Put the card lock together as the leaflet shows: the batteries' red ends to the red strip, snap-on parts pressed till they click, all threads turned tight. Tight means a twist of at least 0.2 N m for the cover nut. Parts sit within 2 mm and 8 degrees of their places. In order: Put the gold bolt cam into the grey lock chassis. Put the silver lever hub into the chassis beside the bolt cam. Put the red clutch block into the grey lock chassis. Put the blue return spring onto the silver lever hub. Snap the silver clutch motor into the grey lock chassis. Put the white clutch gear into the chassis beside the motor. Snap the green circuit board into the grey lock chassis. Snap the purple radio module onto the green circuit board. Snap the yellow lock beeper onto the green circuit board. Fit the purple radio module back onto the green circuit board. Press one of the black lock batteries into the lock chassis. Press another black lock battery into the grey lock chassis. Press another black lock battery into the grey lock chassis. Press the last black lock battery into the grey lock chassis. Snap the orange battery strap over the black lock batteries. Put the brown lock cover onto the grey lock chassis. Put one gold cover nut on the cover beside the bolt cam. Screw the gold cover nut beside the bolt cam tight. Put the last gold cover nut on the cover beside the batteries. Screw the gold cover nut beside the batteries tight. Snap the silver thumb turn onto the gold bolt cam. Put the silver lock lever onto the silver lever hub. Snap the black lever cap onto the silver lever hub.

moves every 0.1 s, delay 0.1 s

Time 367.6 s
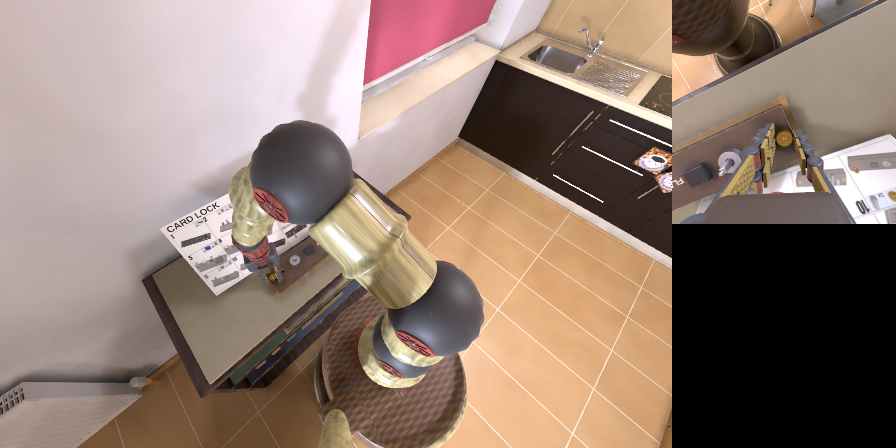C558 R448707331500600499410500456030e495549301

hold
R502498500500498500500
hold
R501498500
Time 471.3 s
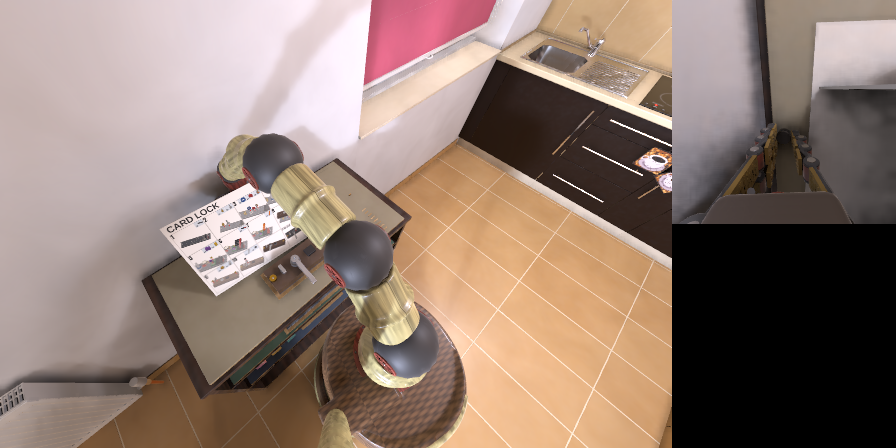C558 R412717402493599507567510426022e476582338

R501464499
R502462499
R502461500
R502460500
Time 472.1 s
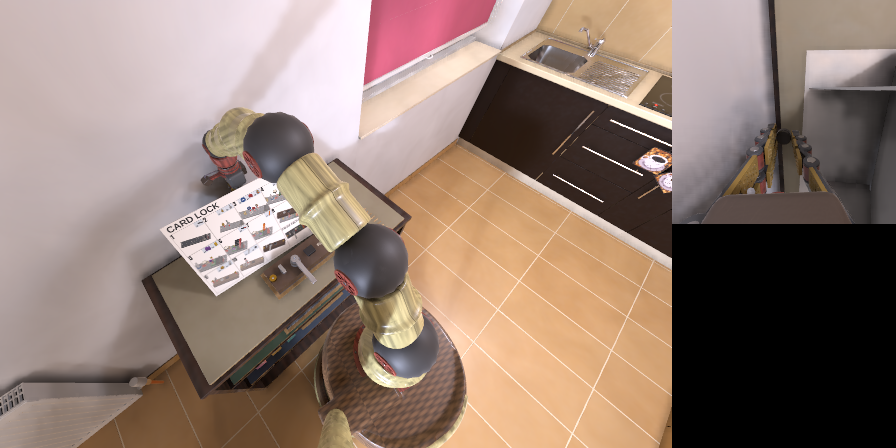C558 R413688402492599507567511426022e482567331

R505458496
R505458496
R505457496
R504456496
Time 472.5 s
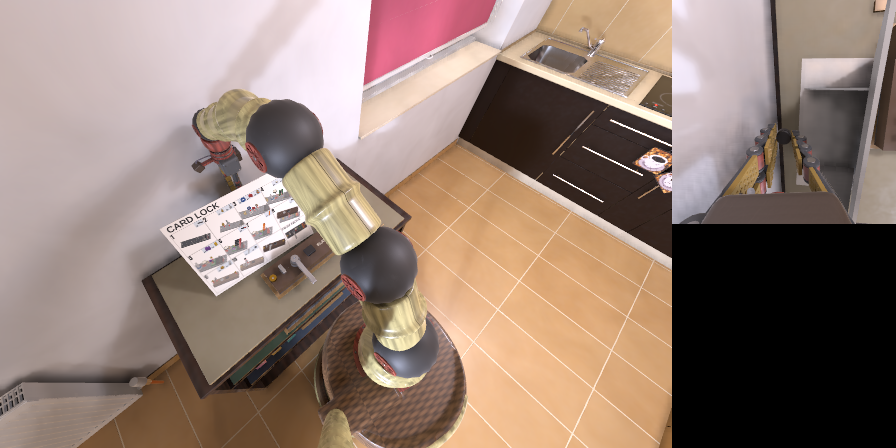C558 R414671401492599507567511426022e486559327

R504454496
R504451496
R507449494
R511451490
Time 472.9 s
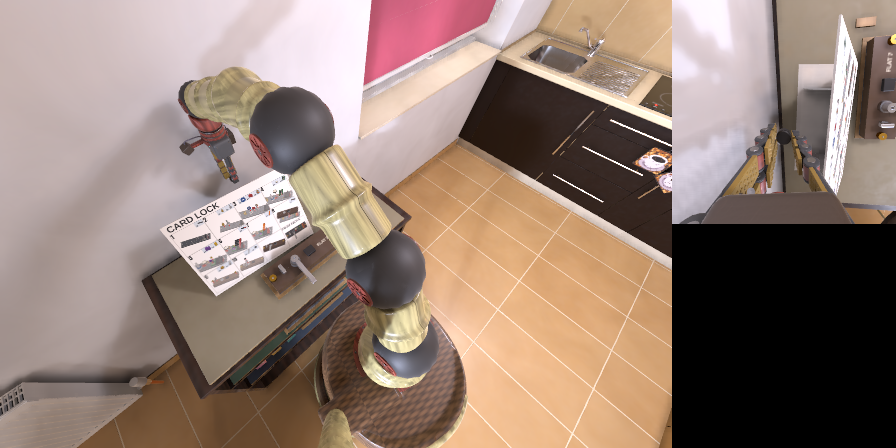C558 R415653399492599507567510426022e490553322

R521460479
R531474468
R539487460500500499500
R542496457
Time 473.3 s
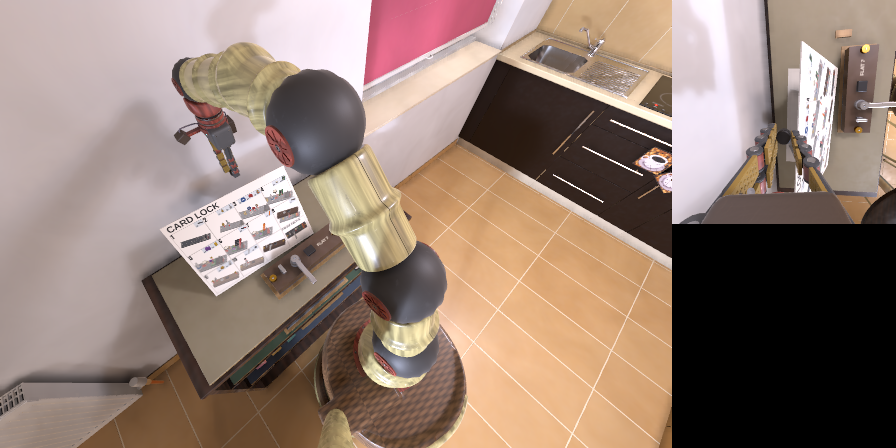C558 R424639390492599507567511426022e499543313

R542502456499500498500
R542504457498500498500
R542505458
R542508458498500499500
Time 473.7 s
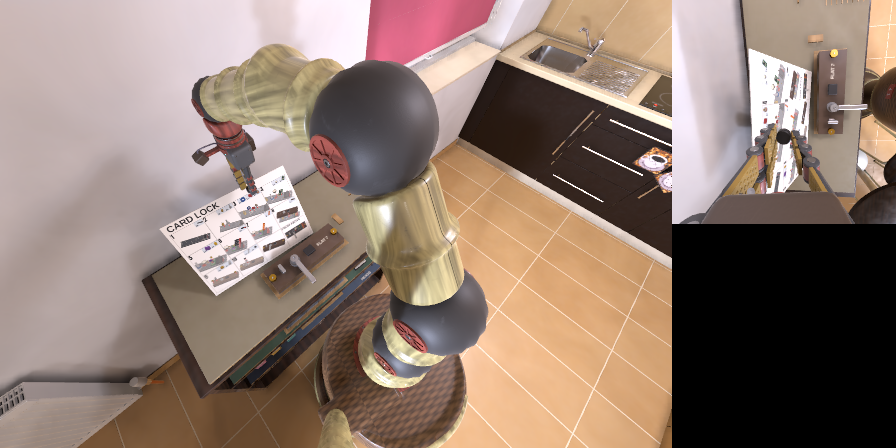C558 R440640373494600507567510426022e512534299

R541515458498500499500
R538523461498500499500
R534533466498500498500
R528541472
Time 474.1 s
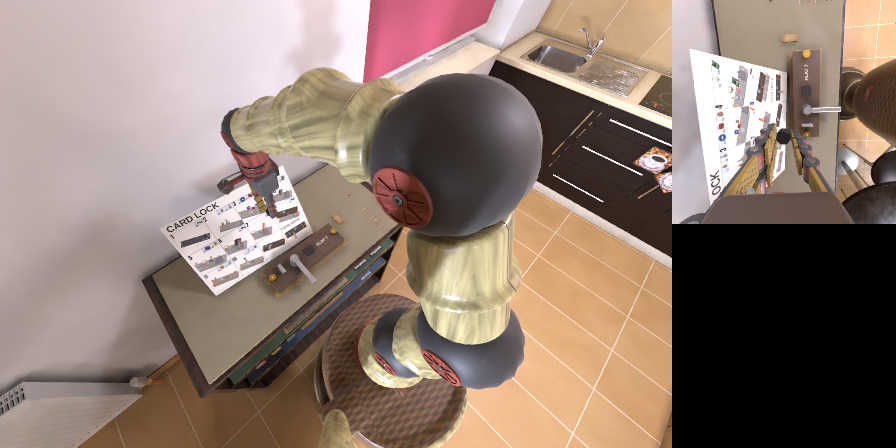C558 R456648357494600505567508426022e523531287

R522549478
R517553483499500499500
R512555488
R508556493499500500500
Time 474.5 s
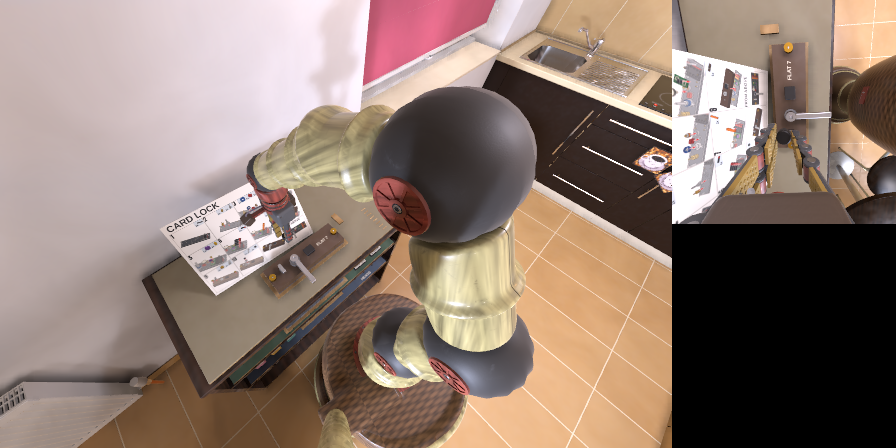C558 R464668349496600504567505426022e524533287

R505554496
R503548498
R502535499
R502522499
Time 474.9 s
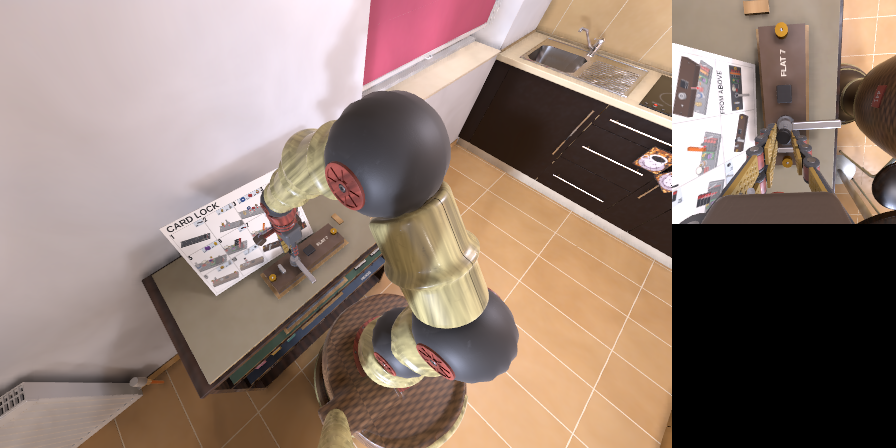C558 R465688347497600503567504426022e515539296

R502510499
R502503499
R501499500
hold
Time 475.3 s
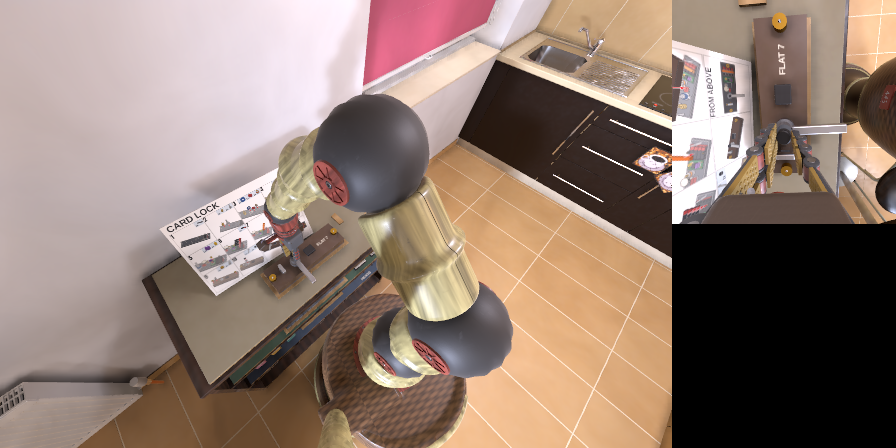C558 R466694347496600503567505426022e512541300

hold
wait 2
R501499500
R501501500
R501503499
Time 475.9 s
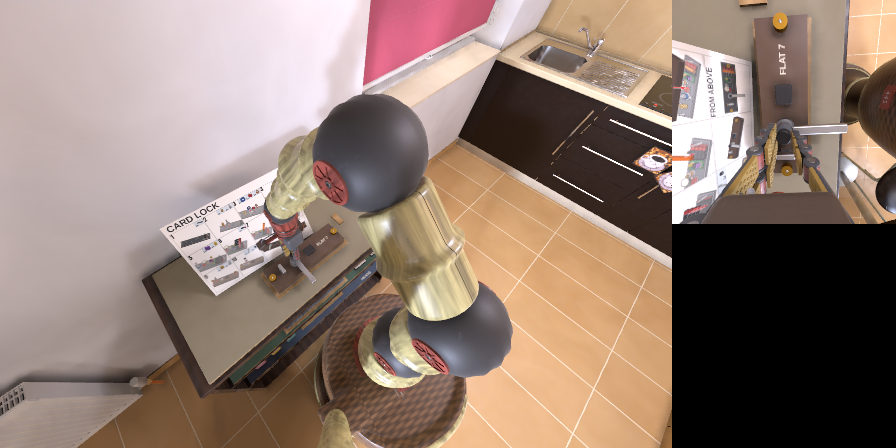C558 R466695347496600503567505426022e512541300

R501505499
R501505500
R501505500
hold
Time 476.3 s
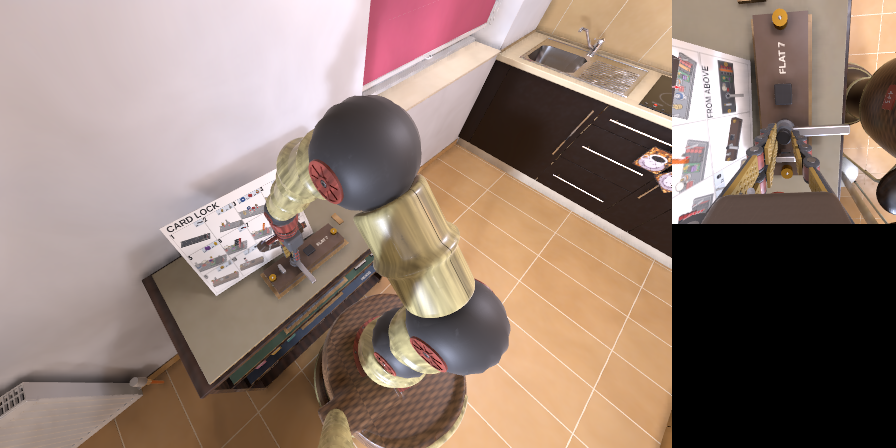C558 R465697347496600503567505426022e511542301

hold
hold
R501503499
R501508499
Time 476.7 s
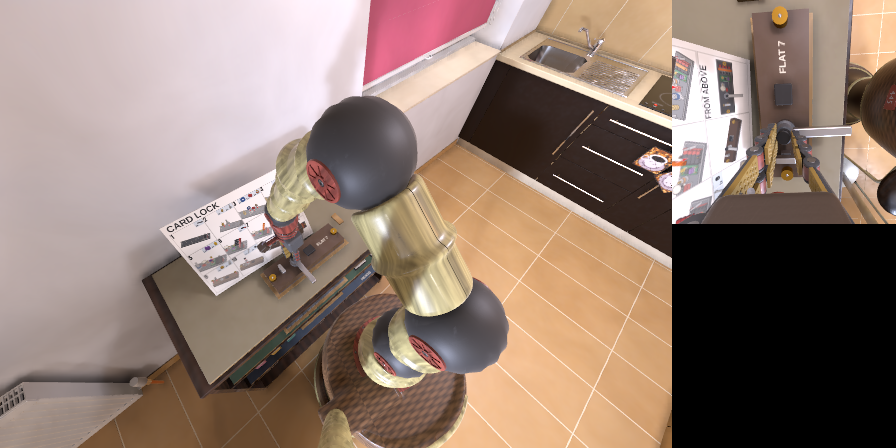C558 R465698347496600503567505426022e510543301

R501510500
R501512500
R501513500
hold
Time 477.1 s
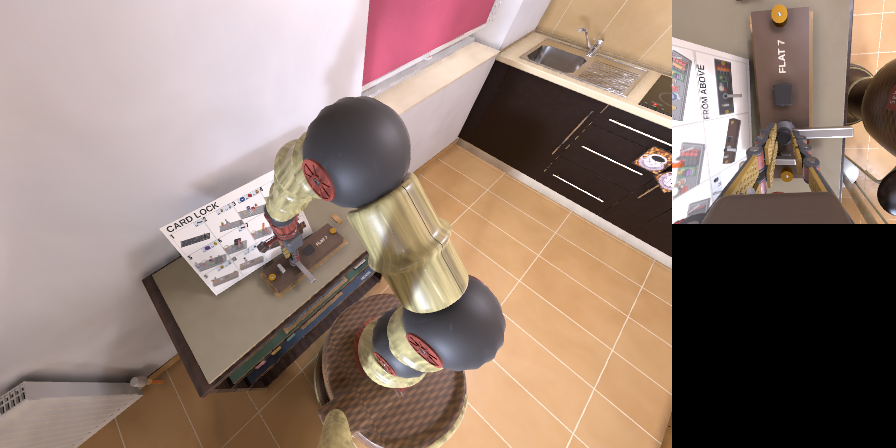C558 R464699349496600503567505426022e508544304

hold
hold
hold
R501512500
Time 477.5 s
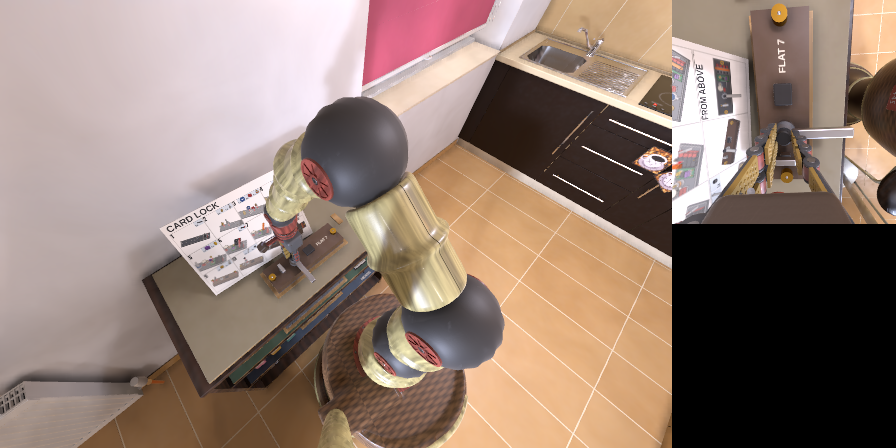C558 R464699348497600503567504426022e507544304

R501513500
hold
hold
R501507500
R501503500
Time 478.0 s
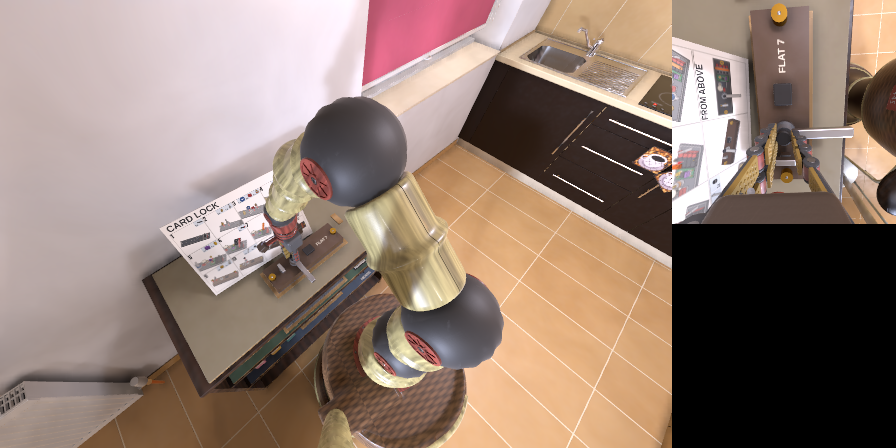C558 R464699349497600503567504426022e507544305

R501499500
R501497500
R501494500
R501492499
